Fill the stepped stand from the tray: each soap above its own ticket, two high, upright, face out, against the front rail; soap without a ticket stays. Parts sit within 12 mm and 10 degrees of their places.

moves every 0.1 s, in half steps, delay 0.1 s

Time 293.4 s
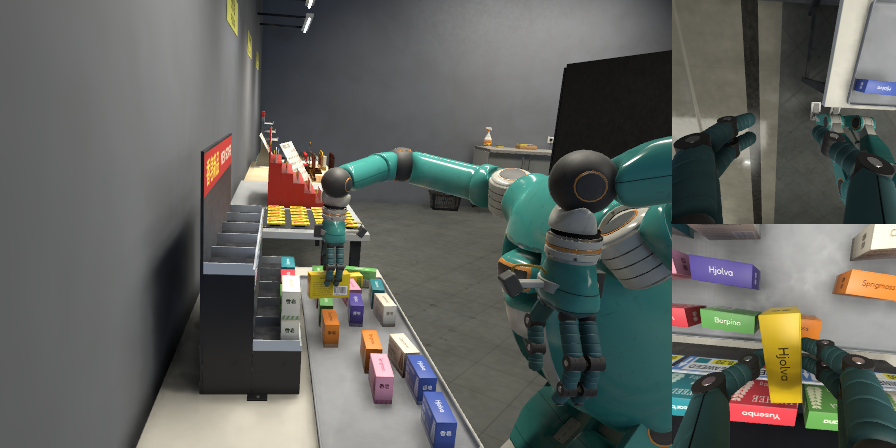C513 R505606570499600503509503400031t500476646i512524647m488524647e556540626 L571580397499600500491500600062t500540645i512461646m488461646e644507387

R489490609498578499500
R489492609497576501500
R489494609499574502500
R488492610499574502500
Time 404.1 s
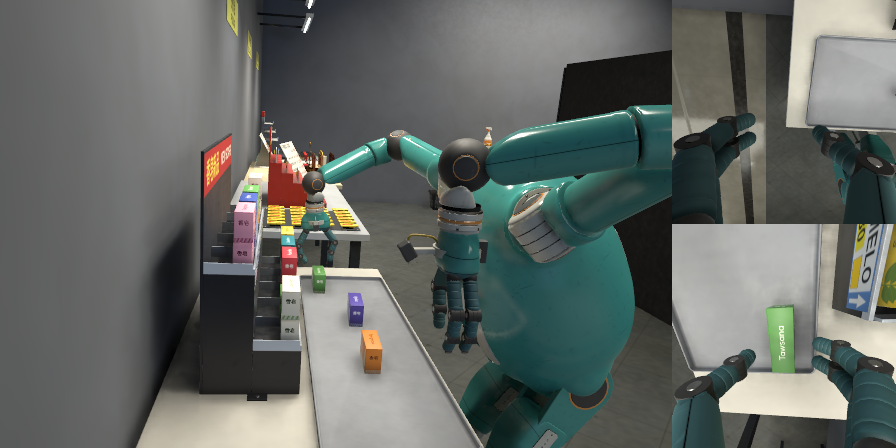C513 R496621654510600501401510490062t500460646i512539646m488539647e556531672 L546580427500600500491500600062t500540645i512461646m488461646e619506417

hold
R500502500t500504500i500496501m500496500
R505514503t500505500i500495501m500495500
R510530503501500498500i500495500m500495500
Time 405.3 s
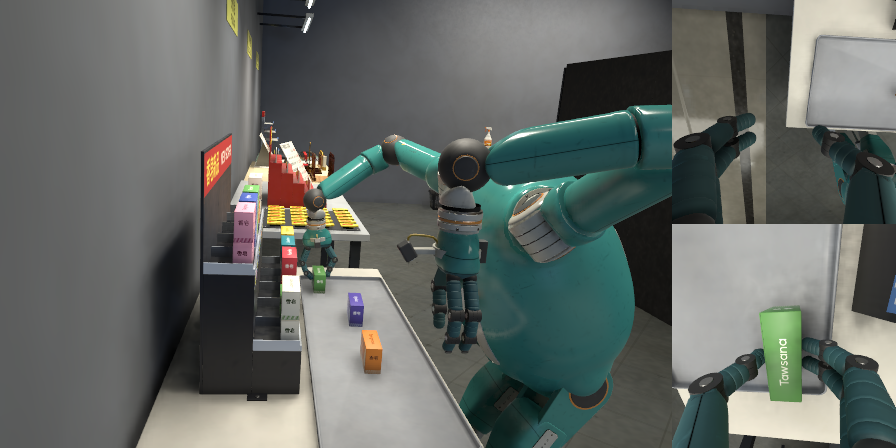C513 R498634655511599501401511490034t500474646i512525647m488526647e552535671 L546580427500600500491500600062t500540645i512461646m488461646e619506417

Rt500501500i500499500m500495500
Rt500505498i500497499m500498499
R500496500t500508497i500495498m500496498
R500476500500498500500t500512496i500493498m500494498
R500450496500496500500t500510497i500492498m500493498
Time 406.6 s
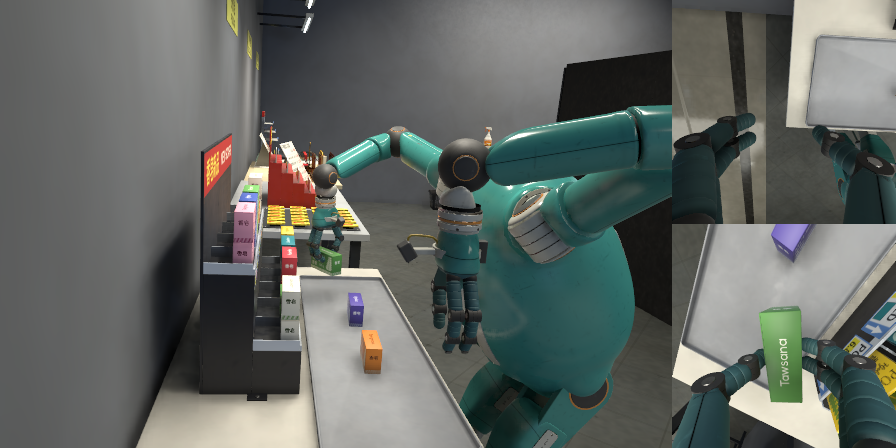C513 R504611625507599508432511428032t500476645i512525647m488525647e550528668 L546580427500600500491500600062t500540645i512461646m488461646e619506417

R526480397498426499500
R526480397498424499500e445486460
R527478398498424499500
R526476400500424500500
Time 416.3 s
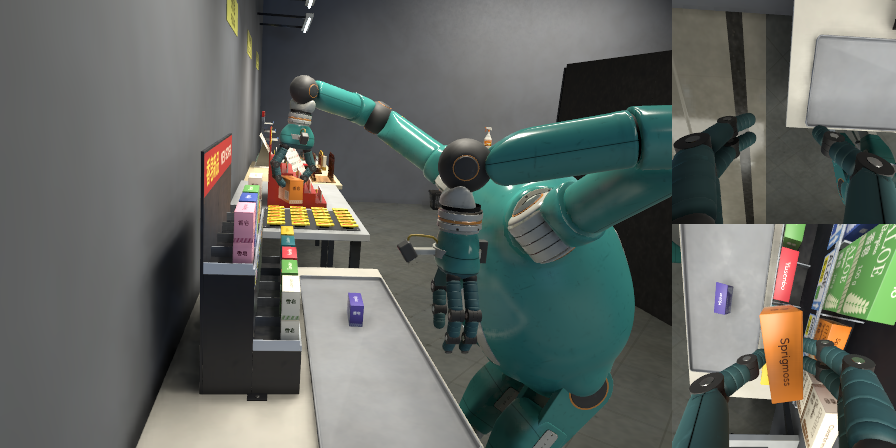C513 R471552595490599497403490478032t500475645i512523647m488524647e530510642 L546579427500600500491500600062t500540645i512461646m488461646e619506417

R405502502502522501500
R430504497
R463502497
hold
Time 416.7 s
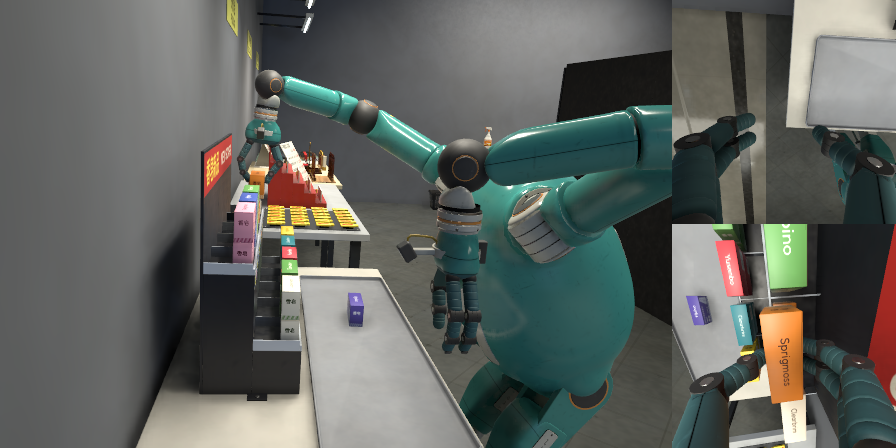C513 R453552596490600499401490492032t500475645i512523647m488524647e522511630 L546580427500600500491500600062t500540645i512461646m488461646e619506417

hold
hold
R499508497
R498516495503500499500t500507498i500495499m500495499
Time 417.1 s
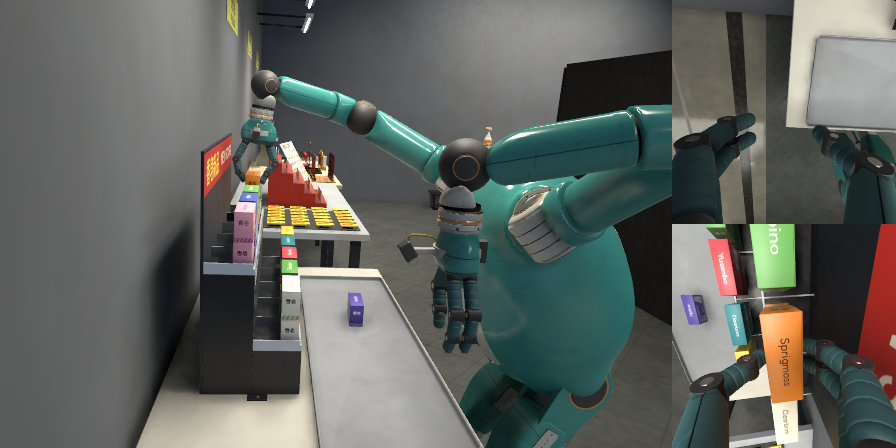C513 R452552596490599499401490491032t500475645i512523647m488524647e522512631 L546580427500600500491500600062t500540645i512461646m488461646e619506417

R500520496t500506498m500496499
R502520497i500496499
R504516500
R503510502t500505499m500497499
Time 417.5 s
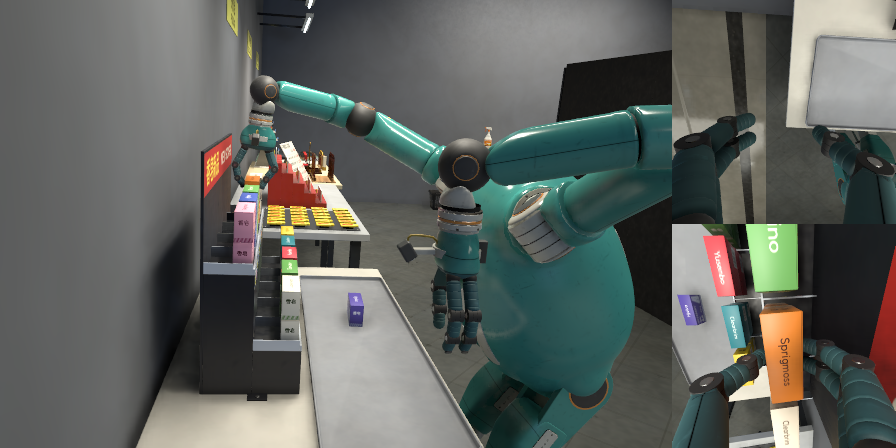C513 R452556595490600501401490491032t500474645i512523647m488524647e522513631 L546580427500600500491500600062t500540645i512461646m488461646e619506417

Ri500496499
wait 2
Rt500503499i500498499m500498499
R501498498t500500499i500499500m500500501
Rt500498500i500502500m500502500
R500494500t500497500i500503500m500503500
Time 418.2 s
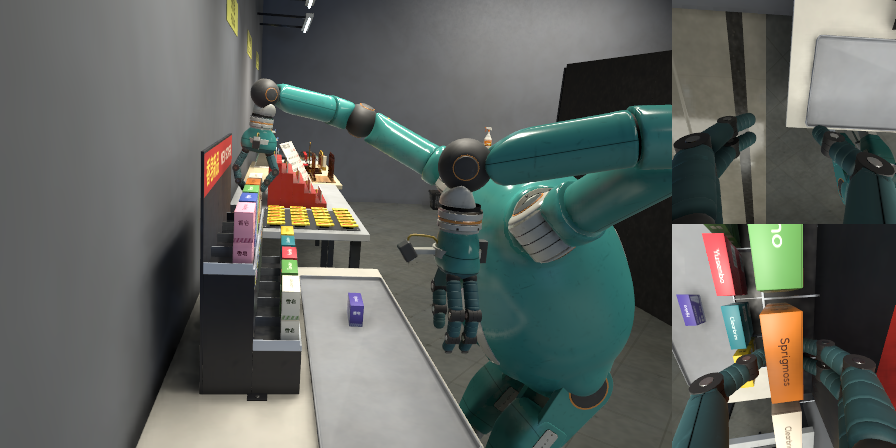C513 R453557595490600500401490491034t500473645i512524647m488525647e522513632 L546580427500600500491500600062t500540645i512461646m488461646e619506417

R500476500t500496500i500504500m500504500
R500456500t500493500i500509500m500508500
R506438501t500489500i500513500m500512500
R518430501
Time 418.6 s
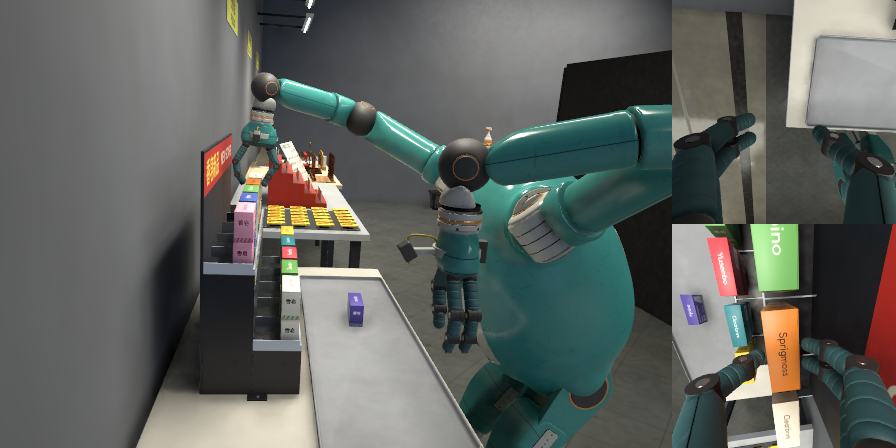C513 R453550595490600500401490491045t500468645i512530647m488530647e522510629 L546580427500600500491500600062t500540645i512461646m488461646e619506417

R547446501e528470520
R579472503t500497500e540474550
R598496505500500496500e548488566
R607514505500500488500e543500563
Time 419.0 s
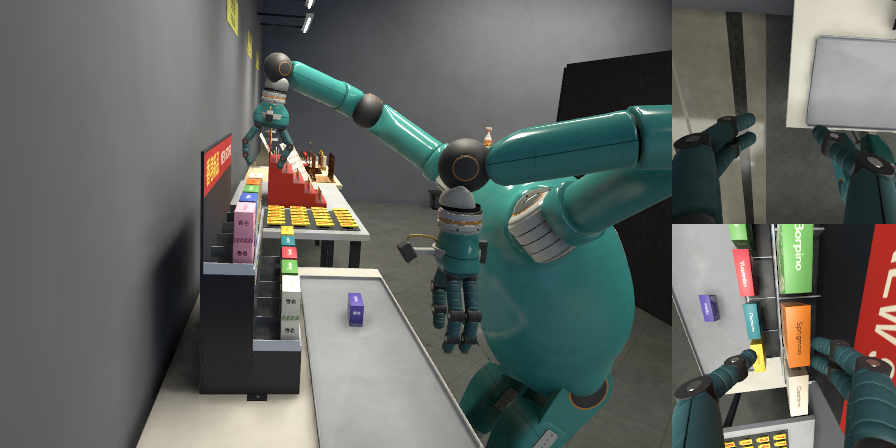C513 R465541596490600500401490491061t500460645i512539647m488538647e530506638 L546580427500600500491500600062t500540645i512461646m488461646e619506417

R608522504499500486500e541506558
R606524503499500486500e541508553
R605524504e542510551
R604516503e546508549
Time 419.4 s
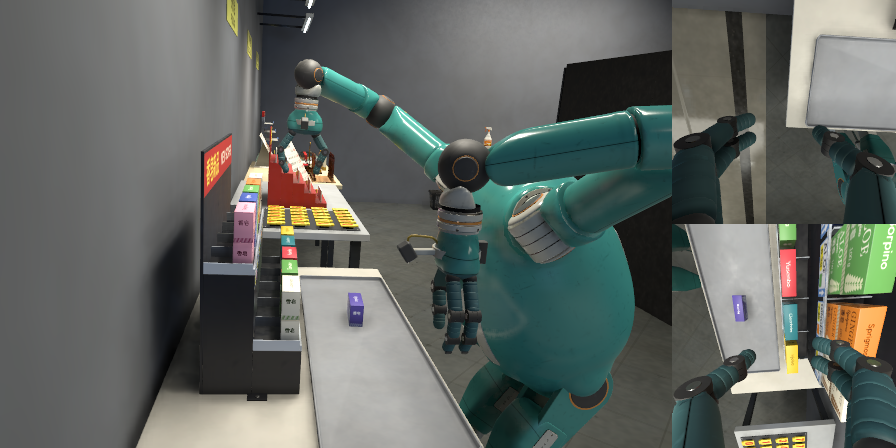C513 R489546596499600500400499491061t500460645i512539647m488538647e540507650 L546580427500600500491500600062t500540645i512461646m488461646e619506417

R590510503499500497500e540506539
R569504500
R537500500
hold
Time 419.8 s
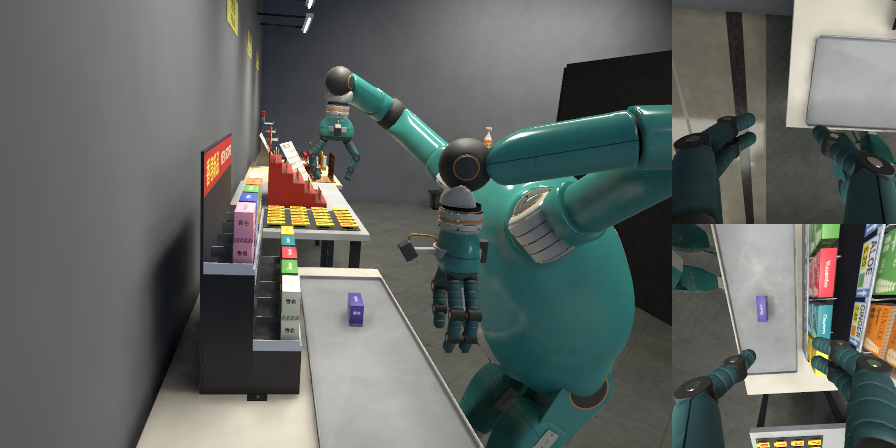C513 R506547596499600500400499491061t500460645i512539647m488538647e547508657 L546580427500600500491500600062t500540645i512461646m488461646e619506417

R500500500
hold
E498500
E482500
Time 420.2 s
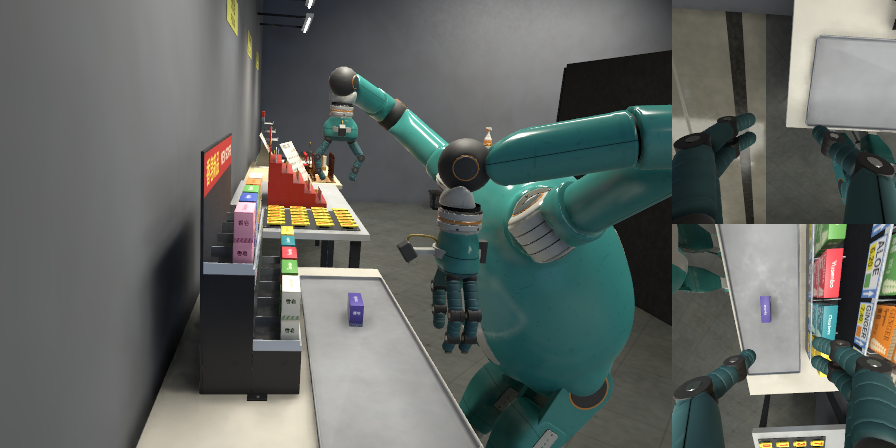C513 R507547596500600500400500491061t500460645i512539647m488538647e546508657 L546580427500600500491500600062t500540645i512461646m488461646e619506417

E453500
E419500
E392500
E379500
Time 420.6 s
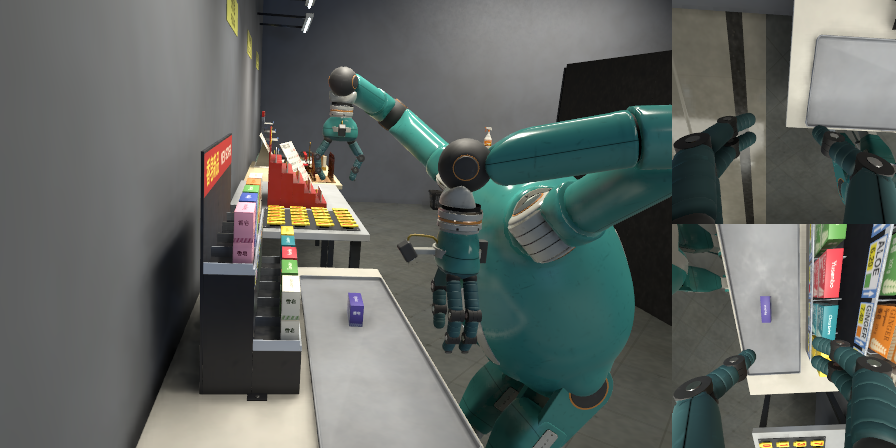C513 R507547596500600500400500491061t500460645i512539647m488538647e546508657 L546580427500600500491500600062t500540645i512461646m488461646e619506417

E384500
E405500
E439500
hold
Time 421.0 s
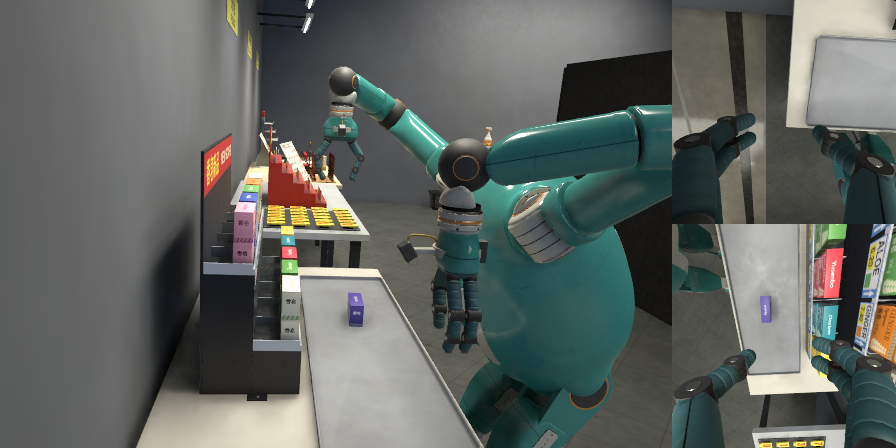C513 R507547596500600500400500491061t500460645i512539647m488538647e546508657 L546580427500600500491500600062t500540645i512461646m488461646e619506417

hold
hold
hold
hold
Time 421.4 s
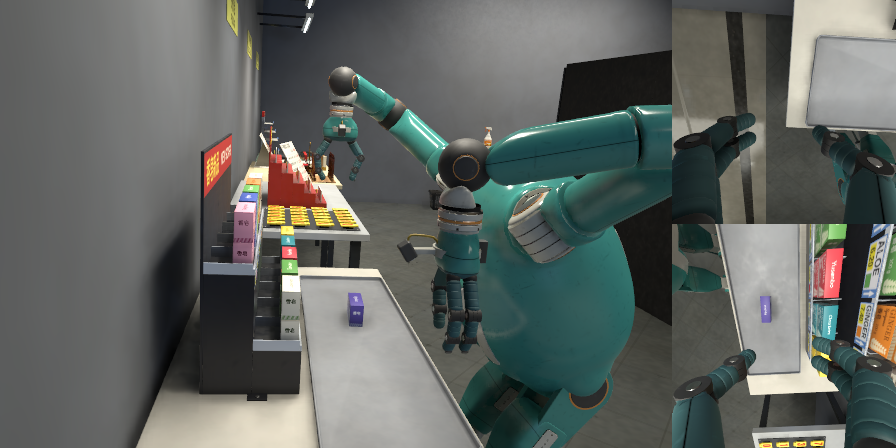C513 R507547596500600500400500491061t500460645i512539647m488538647e546508657 L546580427500600500491500600062t500540645i512461646m488461646e619506417

hold
hold
hold
hold
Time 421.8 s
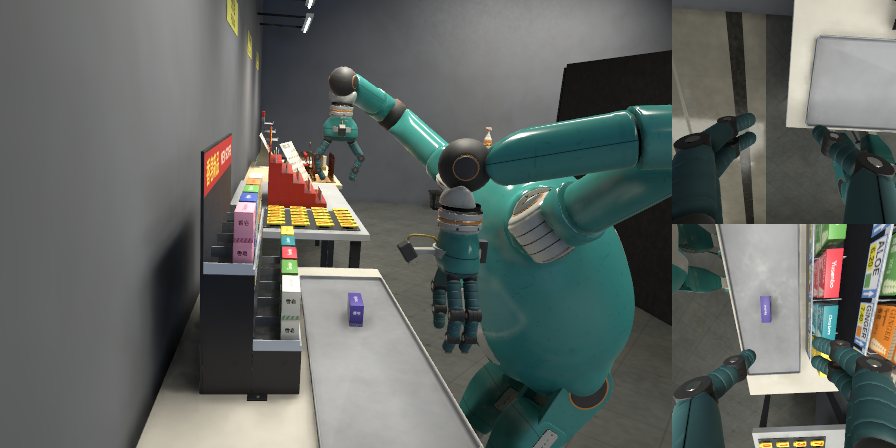C513 R507547596500600500400500491061t500460645i512539647m488538647e546508657 L546580427500600500491500600062t500540645i512461646m488461646e619506417

hold
hold
hold
hold
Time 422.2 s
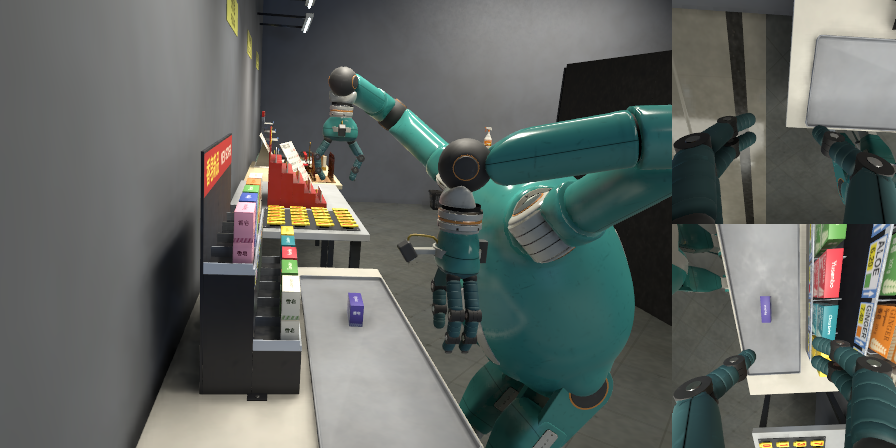C513 R507547596500600500400500491061t500460645i512539647m488538647e546508657 L546580427500600500491500600062t500540645i512461646m488461646e619506417

done
